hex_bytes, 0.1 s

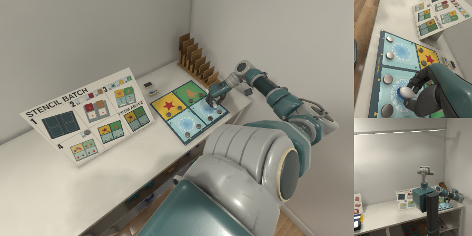R 196 607 483, -1 100 0, -99 -1 -14, 14, tips 16 29 124, 24 59 126, 6 56 124, -10 43 56, -22 42 51. Base. Head -49 57. Camera 673, 0 84 54, 100 0 0

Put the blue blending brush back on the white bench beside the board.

7BD7DE8017F77FF959FFF800800800800800800800800800800800800800800800800800800800800
